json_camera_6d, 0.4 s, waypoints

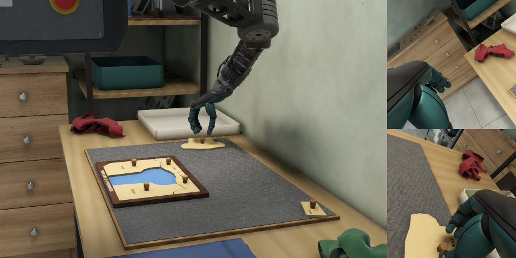R 29 3 1649, 0 97 24, -89 -12 45, 29, tips 15 25 125, 21 68 125, 4 69 125, -13 70 122. L -425 -203 1359, -1 97 25, 29 24 -93, 96, tips 15 12 123, 21 -106 124, 4 -106 125, -13 -107 122. Base. Camera 478, 1 -97 -25
{"right": {"position": [0.029, 0.003, 1.649], "rotation": [-0.464, 0.212, -0.860, -0.886, -0.115, 0.449], "gripper": 0.029, "thumb": [0.015, 0.025, 0.125], "index": [0.021, 0.068, 0.125], "middle": [0.004, 0.069, 0.125], "ring": [-0.013, 0.070, 0.122]}, "left": {"position": [-0.425, -0.203, 1.359], "rotation": [0.956, -0.067, 0.286, 0.293, 0.241, -0.925], "gripper": 0.096, "thumb": [0.015, 0.012, 0.123], "index": [0.021, -0.106, 0.124], "middle": [0.004, -0.106, 0.125], "ring": [-0.013, -0.107, 0.122]}, "base": [0.000, 0.000, 0.000]}

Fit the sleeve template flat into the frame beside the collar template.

{"right": {"position": [0.030, 0.030, 1.656], "rotation": [-0.463, 0.216, -0.859, -0.886, -0.114, 0.449], "gripper": 0.029, "thumb": [0.015, 0.025, 0.125], "index": [0.021, 0.069, 0.125], "middle": [0.003, 0.069, 0.124], "ring": [-0.013, 0.070, 0.122]}, "left": {"position": [-0.425, -0.203, 1.359], "rotation": [0.956, -0.068, 0.285, 0.293, 0.241, -0.925], "gripper": 0.096, "thumb": [0.015, 0.012, 0.123], "index": [0.021, -0.106, 0.124], "middle": [0.004, -0.106, 0.125], "ring": [-0.013, -0.107, 0.122]}, "base": [0.000, 0.000, 0.000]}
